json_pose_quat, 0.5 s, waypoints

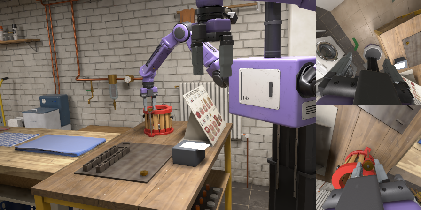R 267 -664 170, 0 0 -100, 97 -24 0, 38. L 536 210 436, 0 0 -100, 0 -100 0, 94. Base. Camera 1006 772 494, -48 -86 -19, -87 49 -6
{"right": {"position": [0.267, -0.664, 0.170], "rotation": [0.001, 0.789, 0.614, 0.001], "gripper": 0.038}, "left": {"position": [0.536, 0.210, 0.436], "rotation": [0.000, -1.000, 0.000, 0.000], "gripper": 0.094}, "base": [0.000, 0.000, 0.000]}

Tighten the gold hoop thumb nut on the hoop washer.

{"right": {"position": [0.267, -0.665, 0.170], "rotation": [0.001, 0.790, 0.614, 0.000], "gripper": 0.000}}
